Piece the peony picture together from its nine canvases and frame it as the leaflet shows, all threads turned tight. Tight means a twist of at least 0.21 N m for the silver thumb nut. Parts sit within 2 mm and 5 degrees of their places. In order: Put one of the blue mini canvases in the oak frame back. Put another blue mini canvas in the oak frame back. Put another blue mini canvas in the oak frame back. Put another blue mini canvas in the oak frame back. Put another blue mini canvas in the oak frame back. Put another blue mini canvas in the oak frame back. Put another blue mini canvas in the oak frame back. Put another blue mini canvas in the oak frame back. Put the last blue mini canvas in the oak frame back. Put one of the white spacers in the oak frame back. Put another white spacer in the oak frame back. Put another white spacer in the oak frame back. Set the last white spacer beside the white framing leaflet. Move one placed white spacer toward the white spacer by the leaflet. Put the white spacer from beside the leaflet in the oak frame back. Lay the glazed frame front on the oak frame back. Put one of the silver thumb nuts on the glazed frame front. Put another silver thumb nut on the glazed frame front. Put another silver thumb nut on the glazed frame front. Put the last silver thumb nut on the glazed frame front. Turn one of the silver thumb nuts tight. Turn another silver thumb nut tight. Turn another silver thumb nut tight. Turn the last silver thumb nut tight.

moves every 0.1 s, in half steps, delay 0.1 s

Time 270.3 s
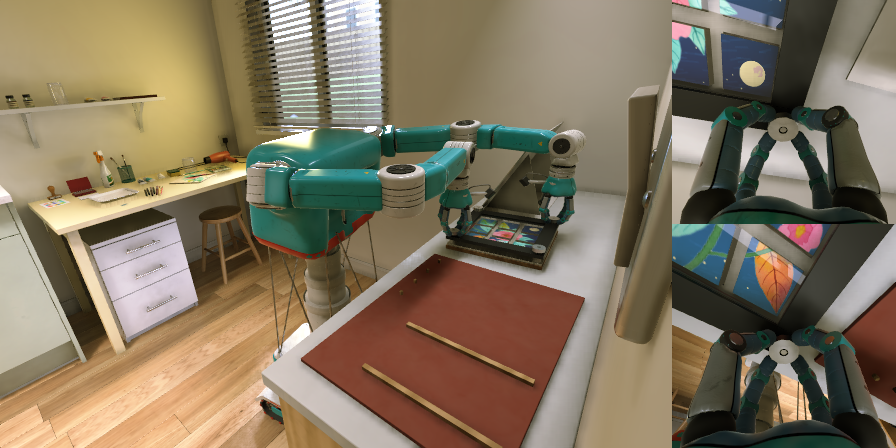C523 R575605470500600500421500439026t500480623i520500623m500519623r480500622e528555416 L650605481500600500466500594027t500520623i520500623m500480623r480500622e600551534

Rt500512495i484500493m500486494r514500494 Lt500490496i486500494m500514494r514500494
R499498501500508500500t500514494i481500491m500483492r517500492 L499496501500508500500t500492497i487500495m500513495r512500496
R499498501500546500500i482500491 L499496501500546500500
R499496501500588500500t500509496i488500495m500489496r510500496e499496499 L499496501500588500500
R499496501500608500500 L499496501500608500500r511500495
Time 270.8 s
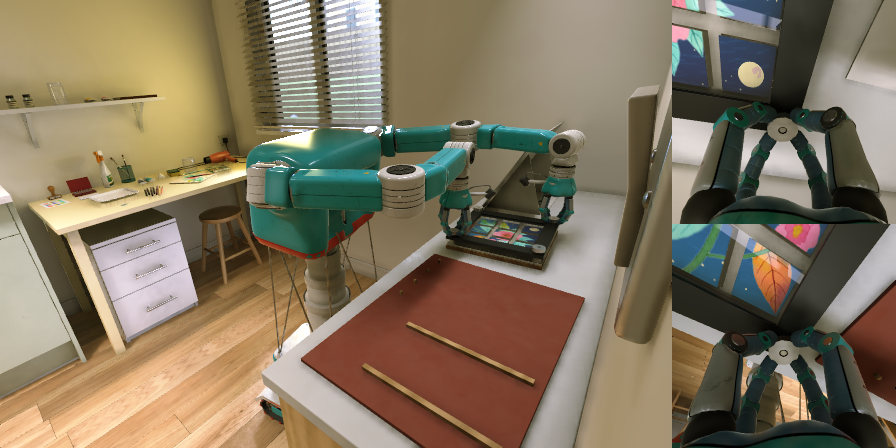C523 R575605470500600500414500449022t500481623i518500623m500517623r482500622e528555416 L650605482500600500478500598023t500517623i519500623m500481623r483500623e600551534

R497498500500610500500m500489495 L499498501500610500500i487500494m500513494
R497498500500610500500r511500495 L499498501500610500500t500492497m500514494r513500494
R497498500500612500500 L499496501500612500500t500491496i485500493m500516493r514500493
R497498500500612500500t500511495i486499494m500488494r513500494e500498500 L497496503500610500500t500490495i484500492m500517492r516500492
R497498500500610500500t500512495i485499493m500486493r515500493 L497496503500610500500
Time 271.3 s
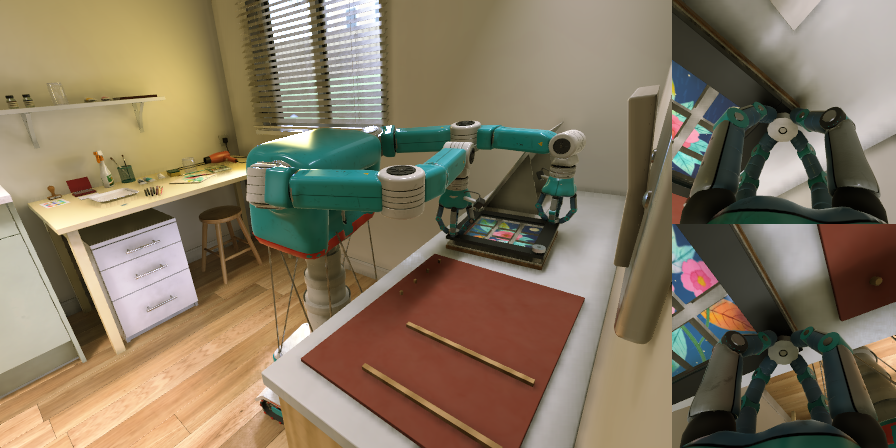C523 R575605470501600500412501548023t500481623i518500623m500517623r482500623e528556416 L650605481500600500573500569023t500517623i519500623m500481623r482500623e600551533

R497498500499610501500t500513494i483499492m500484492r516499492 L499496504500610500500
R497498500500610503500i483499492 L500496503500610500500
R497498500500610500500i484499492r516499492 L500496503500610500500
R497498500500612500500i484499492r516499492e500498500 L500496503501612499500
R497498500500612500500 L500496503501612499500
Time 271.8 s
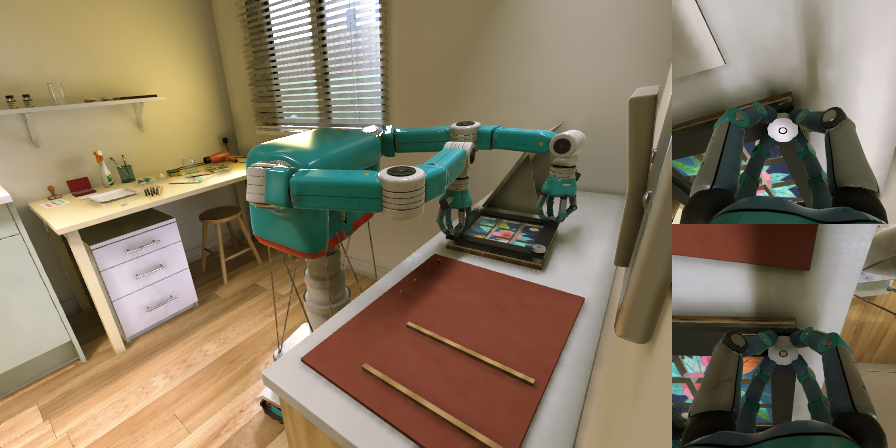C523 R575606470500600500487500599022t500482623i518500623m500517623r482500623e528556416 L650606481499600500598501482023t500517622i518500623m500481623r482500623e599552533

R497498500500610500500 L500496503500610500500
R497498500501610501500 L500496503500610500500
R497498500500610503500 L500496503501610499500
R497498500499610501500e500498500 L501496504500610497500
R496498501500608500500 L501496504500608500500
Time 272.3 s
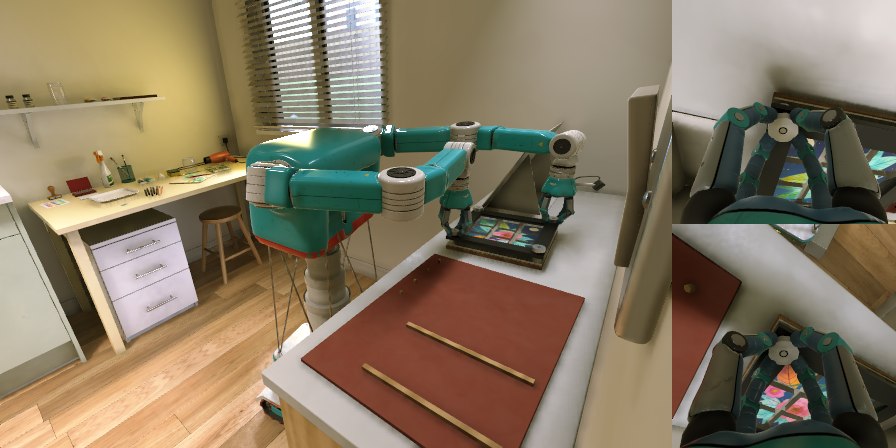C523 R575606470500600500585500552022t500482623i518500623m500518623r482500623e528557417 L649606481499600501524501403023t500517622i518500623m500481623r482500623e599552533

R496496501500600500500 L501496504500598500500
R496496501501590501500 L503496503500588500500
R496498501500584500500 L503496503499584499500
R496498501500576500500e501500501 L501496501500578497500
R496496501500548500500 L501496501500548497500
